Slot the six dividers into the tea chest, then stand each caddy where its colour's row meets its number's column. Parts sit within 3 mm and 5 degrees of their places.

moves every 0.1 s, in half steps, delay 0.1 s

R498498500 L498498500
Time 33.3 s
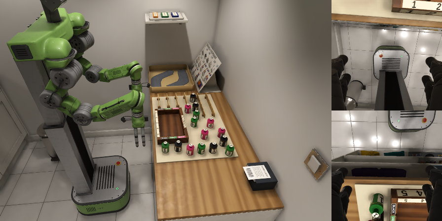C539 R463714460500600500488500599126t518426647i518574647m482574647r482426647e392678465 L454714539500600500512500401126t518574647i518426647m482426647r482574647e383672560

B502501496
B506502486
B512504472
B518505458
B524506446
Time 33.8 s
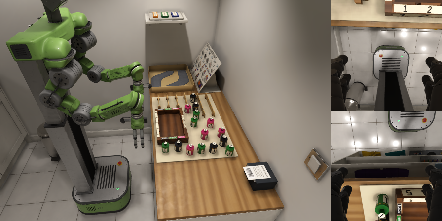C539 R463713455500600500494500600126t518426647i518574647m482574647r482426647e392678465 L458713535500600500506500400126t518574647i518426647m482426647r482574647e388671561

B528507437
B531508430
B532509426
B532508425
B531508428
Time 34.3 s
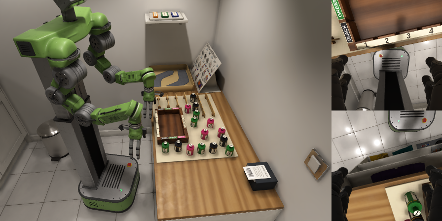C539 R462714437500600500519500598126t518426647i518574647m482574647r482426647e395678463 L478714515500600500481500402126t518574647i518426647m482426647r482574647e413671558

B529508433
B526507441
B522505451
B516504464
B509503478
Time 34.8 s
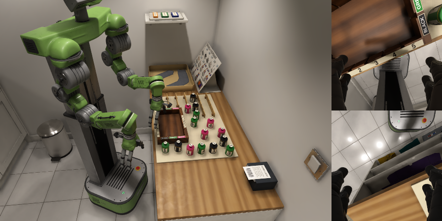C539 R457714421500600500540500592126t518426647i518574647m482574647r482426647e397678462 L489714493500600500460500408126t518574647i518426647m482426647r482574647e437671549

B503502491
hold
hold
hold
L502502500
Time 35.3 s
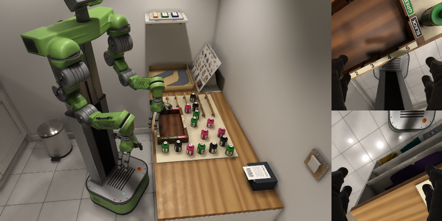C539 R455713420500600500542500591126t518426647i518574647m482574647r482426647e397678461 L489713491500600500458500409126t518574647i518426647m482426647r482574647e441671547

hold
hold
hold
hold
R502496479500494500500 L516498517500492500500t500497500i500504500m500504500r500496500
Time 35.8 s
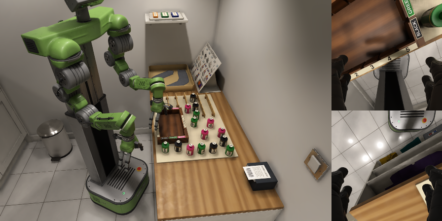C539 R456714419500600500542500591126t518426647i518574647m482574647r482426647e397678461 L490714491500600500458500409126t518574647i518426647m482426647r482574647e441672547

R511494451500484500500 L539500533500484500500t500491500i500509500m500509500r500491500
R517492421500474500500 L564502546500474500500t500488500i500512500m500512500r500488500
R516494403500468500500 L578502556500468500500t500489500i500511500m500511500r500489500
R509496402498464498500 L577500558500464500500t500492500i500511500m500511500r500489500
R501496412498462498500 L570500555502462498500t500494500i500511500m500511500r500489500
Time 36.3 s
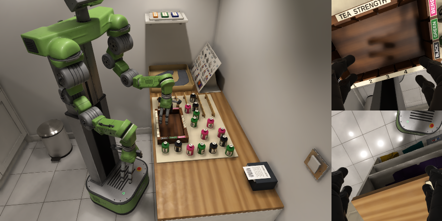C539 R459713401499600501523499597126t518426647i518574647m482574647r482426647e406675453 L504714502499600500478499403105t518561647i518439647m482439647r482561647e444672547

R491496424498462498500 L563498551502462498500t500495500i500511500m500511500r500489500
R484496432498462498500 L556500548500462498500t500495500i500511500m500511500r500489500
R478496439498460498500 L551500543500462498500t500493500i500511500m500511500r500489500
R472496442498460500500 L549500539502462500500t500492500i500511500m500511500r500489500
R467498447498462500500 L548498537502462500500t500491500i500512500m500512500r500488500
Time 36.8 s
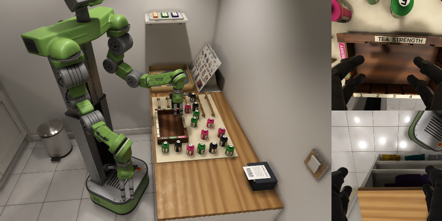C539 R456712382500600501486499599126t518426647i518574647m482574647r482426647e411672441 L521714514500600499513499401080t518551647i518456647m482456647r482544647e452672546

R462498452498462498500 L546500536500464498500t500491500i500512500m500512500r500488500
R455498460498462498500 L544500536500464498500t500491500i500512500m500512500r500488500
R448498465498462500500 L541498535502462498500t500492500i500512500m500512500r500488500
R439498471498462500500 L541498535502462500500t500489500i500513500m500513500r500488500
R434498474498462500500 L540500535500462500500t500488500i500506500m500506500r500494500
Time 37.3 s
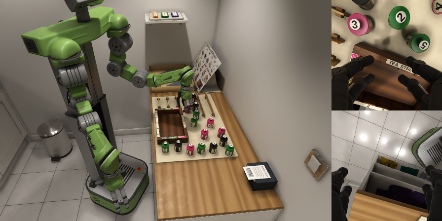C539 R444712370500600500452500588126t518426647i518574647m482574647r482426647e409668436 L533714523500600500547500412049t518538647i518473647m482473647r482527647e461672545

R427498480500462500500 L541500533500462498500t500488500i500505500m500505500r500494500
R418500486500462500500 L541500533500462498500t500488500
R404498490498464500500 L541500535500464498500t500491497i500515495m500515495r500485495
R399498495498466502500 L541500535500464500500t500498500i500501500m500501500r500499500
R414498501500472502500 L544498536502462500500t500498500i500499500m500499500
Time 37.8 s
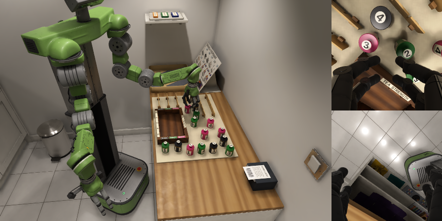C539 R422712365501600500425501566126t518426647i518574647m482574647r482426647e402666437 L545715532500600499574500433020t518520646i518485645m482485645r482515645e471672547

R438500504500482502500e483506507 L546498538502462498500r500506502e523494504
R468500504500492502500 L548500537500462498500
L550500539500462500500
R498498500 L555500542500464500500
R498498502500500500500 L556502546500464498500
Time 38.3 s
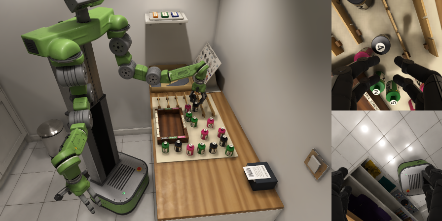C539 R411712366500600500418500557126t518426647i518574647m482574647r482426647e398667440 L558715542499600500593501463023t518520647i518480646m482480646r482520647e482670549

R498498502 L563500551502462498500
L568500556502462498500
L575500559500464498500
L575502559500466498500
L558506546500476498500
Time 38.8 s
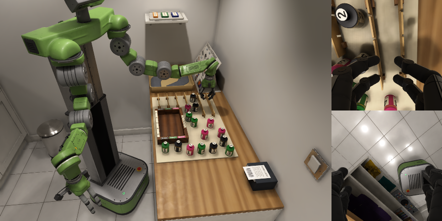C539 R411712366500600500418500557126t518426647i518574647m482574647r482426647e398666440 L577716556499600500600501497023t518520647i518480646m482480646r482520647e499663554

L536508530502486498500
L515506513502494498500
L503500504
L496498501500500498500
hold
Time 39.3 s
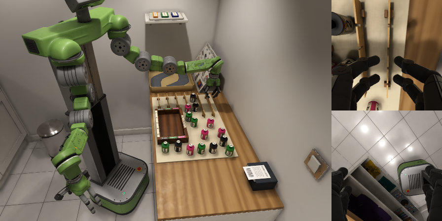C539 R411712366500600500418500557126t518426647i518574647m482574647r482426647e398666440 L584717561499600500600501507023t518520647i518480646m482480646r482520647e507655557

hold
hold
L502510510
L502520520500498500500
L502528518
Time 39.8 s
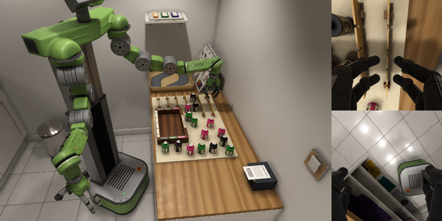C539 R411712366500600500418500557126t518426647i518574647m482574647r482426647e398666440 L585719562500600500600500507023t518520647i518480646m482480646r482520647e507656558

L500532512
L499532504
L498526500
L496516501
hold
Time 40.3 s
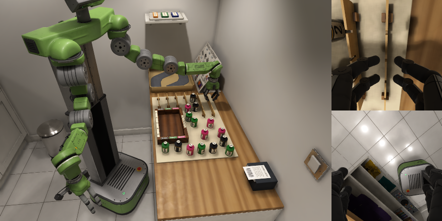C539 R411712366500600500418500557126t518426647i518574647m482574647r482426647e398666440 L585727565499600500600501508023t518520647i518480646m482480646r482520647e509656559

hold
hold
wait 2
L496496499
hold
hold
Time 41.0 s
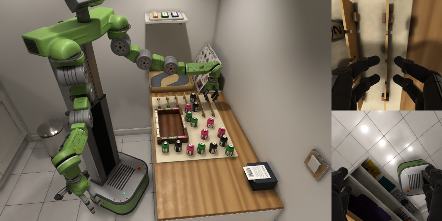C539 R411712366500600500418500557126t518426647i518574647m482574647r482426647e398666440 L585727565500600500600500508023t518520647i518480646m482480646r482520647e508656559

L496498501
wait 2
L496512501t500495500i500504500m500504500r500495500
L496526499
L496530499t500495500i500504500m500504500r500495500
L498522500t500495500i500504500m500504500r500495500
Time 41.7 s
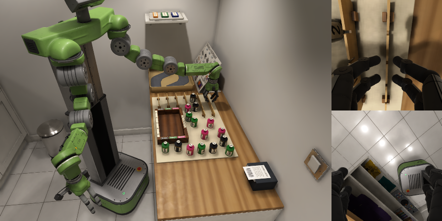C539 R411712366500600500418500557126t518426647i518574647m482574647r482426647e398666440 L585730564499600500600501508017t518516647i518483646m482483646r482517647e508657559

L498512500t500495500i500504500m500504500r500495500
Lt500495500i500504500m500504500r500495500
L496498501500498498500t500495500i500504500m500504500r500495500
Lt500495500i500504500m500504500r500495500
Lt500495500i500504500m500504500r500495500
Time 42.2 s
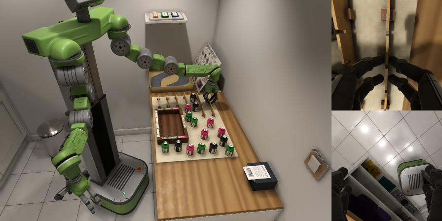C539 R411712366500600500418500557126t518426647i518574647m482574647r482426647e398666440 L585734564500600500600500508005t518509647i518488646m482488646r482510647e509657559

L498494500t500500499i500505500m500505500r500495500
L498480500t500496498i500506498m500506498r500494497
L495460497t500487493i500518491m500518491r500482490
L479440486t500479488i500527483m500528483r500472481
L460428471t500478487i500529481m500530481r500470480
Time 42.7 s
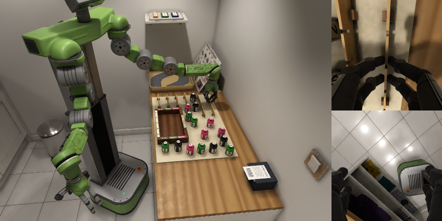C539 R412712366500600500418500557126t518426647i518574647m482574647r482426647e398666440 L585730564500600500600500508000t518507646i518491647m482491647r482506647e508658559

L440436455i500529482m500529482r500471481
L426452443t500479488
L418470435
L415480433
L415488433
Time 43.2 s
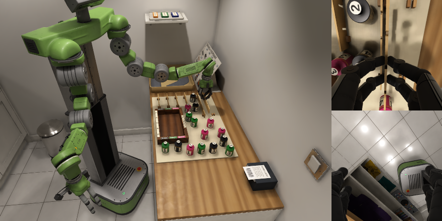C539 R411712366500600500418500557126t518426647i518574647m482574647r482426647e398666440 L569715552502600500600498508000t518505646i518492646m482492646r482505646e493668553

L415492433
L413496433
Re500502500 L413500433e433506481
L413504433
L413504432500502502500
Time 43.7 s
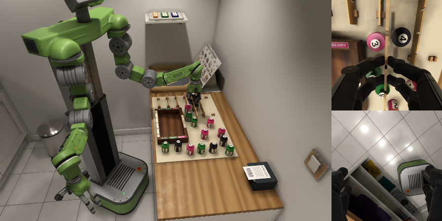C539 R411712366500600500418500557126t518426647i518574647m482574647r482426647e398667440 L547713534501600500600499509000t518505646i518492646m482492646r482505646e473674547

L413508432
L415506433
L418510435
L421516438
L440522455
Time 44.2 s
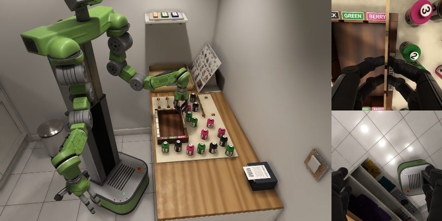C539 R411712366500600500418500557126t518426647i518574647m482574647r482426647e398667440 L524715516501600500600499508000t518505646i518492646m482492646r482505646e457678545

L460526473
L481518487
L494508499
L498500502498500502500
L498500502
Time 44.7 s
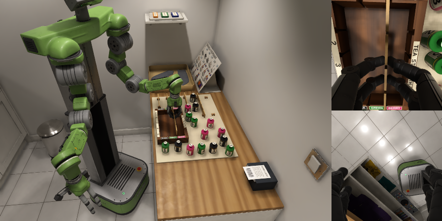C539 R411712366500600500418500557126t518426647i518574647m482574647r482426647e398667439 L515719509501600500600499508000t518505646i518492646m482492646r482505646e451682545

hold
hold
L503502504496500499500
L505506505494498499500
L503510504494498499500
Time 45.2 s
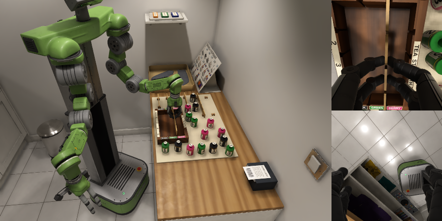C539 R411712366500600500418500557126t518426647i518574647m482574647r482426647e398667440 L515720509500600499600500508000t518505646i518492646m482492646r482505646e451682545

Re500502500 L500510502e495500503
L499510504
L497510505
L499510504502500500500
L500512502504500499500
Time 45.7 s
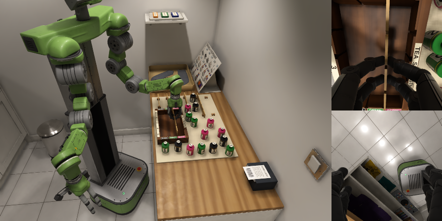C539 R411712366500600500418500557126t518426647i518574647m482574647r482426647e398667439 L516722509500600496600500508000t518505646i518492646m482492646r482505646e450683546

L500520500504500499500
L500526498504500501500
L500532500t500480489m500529482r500472483
L498532500
L498526502500500498500
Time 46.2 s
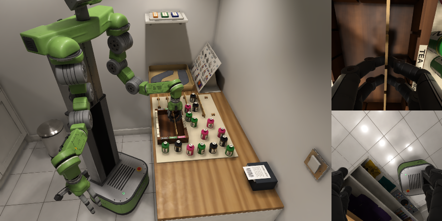C539 R411712366500600500418500557126t518426647i518574647m482574647r482426647e398667439 L516729509500600500600501508000t518506646i518492646m482492646r482505646e451685545

L498518502
hold
hold
hold
hold
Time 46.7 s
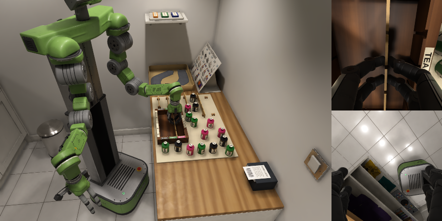C539 R411712366500600500418500557126t518426647i518574647m482574647r482426647e398667439 L516733509501600500600499508000t518506646i518492646m482492646r482505646e450687546

Lt500489495i500516493m500516493r500485493
L499502504t500501500i500501500m500501500r500499500
Li500499500m500499500r500501500
L498502502t500502500i500499500m500499500r500501500
Li500499499m500499499r500502499
L498498502t500502499i500498499m500498499r500502499
L499494504t500510500i500491500m500491500r500511500
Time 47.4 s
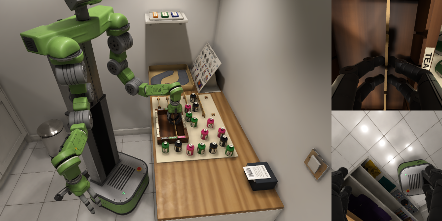C539 R411712366500600500418500557126t518426647i518574647m482574647r482426647e398667439 L516733509500600500600500508003t518508646i518489646m482489646r482508646e450687546

L501488504t500511500i500489500m500489500r500512500
L501472504i500492501m500492501r500510501
L506456509m500497501
L527450531
L547454554
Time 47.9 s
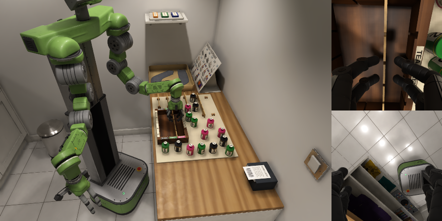C539 R411712366500600500418500557126t518426647i518574647m482574647r482426647e398667439 L517726510500600500600500508024t518519646i518480646m482480647r482520647e451685545

L565464569
L572476577
L573484581
L574488583
L573492581
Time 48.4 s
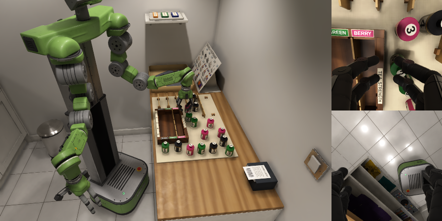C539 R411712366500600500418500557126t518426647i518574647m482574647r482426647e398667439 L535718529500600499600500508024t518520646i518480647m482480647r482520647e462678547

L573496581
L575498581
L575500581
L575502581
L570506578
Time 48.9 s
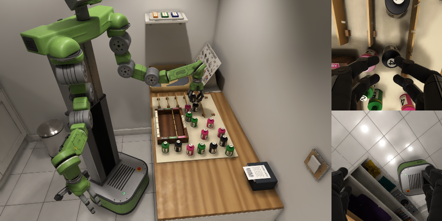C539 R411712366500600500418500557126t518426647i518574647m482574647r482426647e398667439 L556718551499600499600501508024t518520646i518480647m482480647r482520647e479673552

L557516564
L542528547
L521538524
L505540507
L497528496
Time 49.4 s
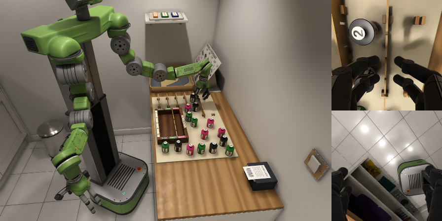C539 R411712366500600500418500557126t518426647i518574647m482574647r482426647e398667440 L568724564499600499600501508024t518520646i518480647m482480647r482520647e491669558

hold
hold
hold
L498514500500502500500t500498501i500503500m500503500r500497500e502512500
L498526500t500496501i500505500m500506500r500495500
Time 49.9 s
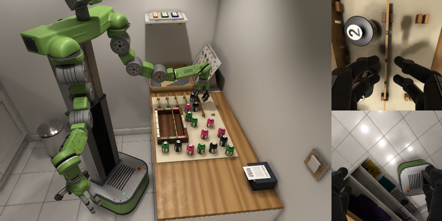C539 R411712366500600500418500557126t518426647i518574647m482574647r482426647e398667440 L568727563500600500600500508024t518520646i518480647m482480647r482520647e491670558

L496528501t500496500r500495500
L498522500t500494500i500505500m500506500r500495500
L496514499t500494500i500505500m500506500r500495500
L498504500t500495500i500505500m500506500r500495500
Lt500495500i500505500m500506500r500495500
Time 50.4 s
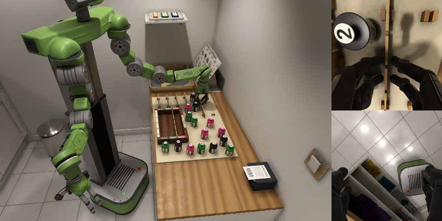C539 R411712366500600500418500557126t518426647i518574647m482574647r482426647e398667439 L568734563500600500600500507009t518512647i518486647m482488647r482513647e490673558

Lt500495500i500505500m500506500r500495500
Lt500495500i500505500m500505500r500495500
L498496500t500500499i500505500m500501499r500494500
L498480500t500495498i500506498m500508497r500494498
L496460499t500486493i500517490m500521489r500482490
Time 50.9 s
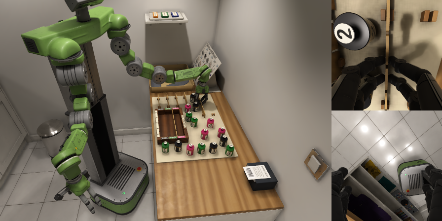C539 R411712366500600500418500557126t518426647i518574647m482574647r482426647e398667439 L568734563500600500600500507001t518508647i518491647m482491648r482509648e491673558

L490434492t500479489i500527483m500531481r500472482
L480416480t500477487i500531480m500534478r500469479
L461420459i500530481m500533479
L446436441t500479488r500470481
L433460430
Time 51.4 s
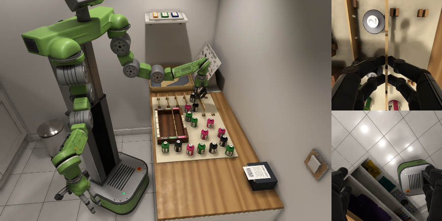C539 R411712366500600500418500557126t518426647i518574647m482574647r482426647e398667439 L562716557501600500600499508000t518506646i518492646m482493647r482507646e487670556

L428480425
L424496425
L422504426
L419510428
L417514431
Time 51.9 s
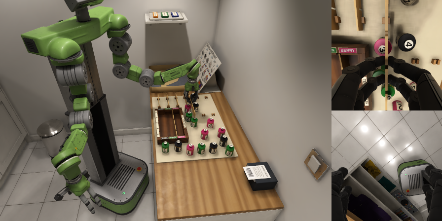C539 R411712366500600500418500557126t518426647i518574647m482574647r482426647e398667439 L543712537501600500600499508000t518506646i518492646m482493647r482507646e471673549

L415514433
L413514433
L414516435
L412516438
L411514442
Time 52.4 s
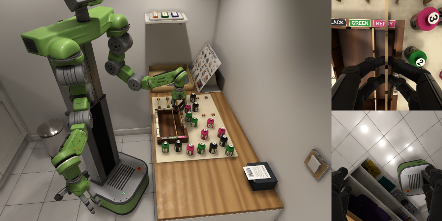C539 R411712366500600500418500557126t518426647i518574647m482574647r482426647e398667439 L523715521501600500600499508000t518506646i518492646m482493647r482507646e454679547

L414514448
L431516461
L452516475
L475510489
hold
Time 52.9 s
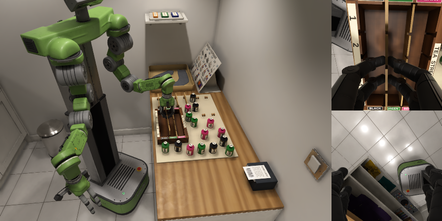C539 R411712366500600500418500557126t518426647i518574647m482574647r482426647e398667439 L503719508501600500600499508000t518506646i518492646m482493647r482507646e443683549

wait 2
Le493462504
Le493462504
Le493462504
L500500502
hold
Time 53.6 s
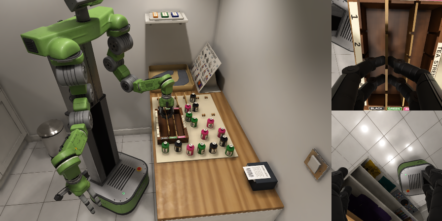C539 R411712366500600500418500557126t518426647i518574647m482574647r482426647e398667439 L502720508500600500600500508000t518506646i518492646m482493647r482507646e442683549

hold
hold
L497500505496502499500
L497500507494504499500
L497504505
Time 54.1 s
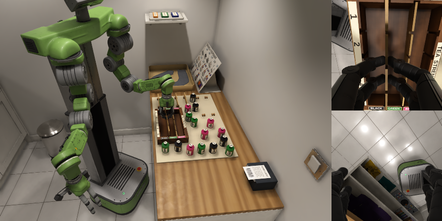C539 R411712366500600500418500557126t518426647i518574647m482574647r482426647e398667439 L503720508500600499600500507000t518506646i518492646m482493647r482507646e442684549

L498510502498500500500e496502503
L499510504e495498505
L499510506e495498505
L499510504502500500500e496500503
L498514502e500500500
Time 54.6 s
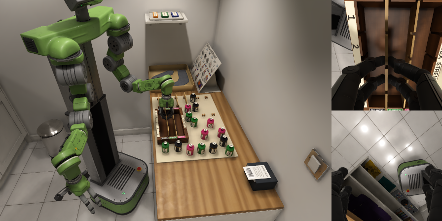C539 R411712366500600500418500557126t518426647i518574647m482574647r482426647e398667439 L503722509500600497600500506000t518506646i518492646m482493647r482507646e441684550

L498522502504500499500e498504500
L498528502504500499500
L498534502
L499538506
L499528506
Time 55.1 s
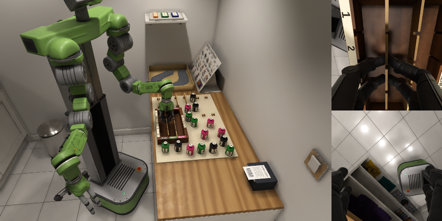C539 R411712365500600500418500557126t518426647i518574647m482574647r482426647e398667439 L502727508500600501600500506000t518506646i518493646m482493647r482507646e441686550

L499518504
L499510504500500500500
L499502504
hold
hold
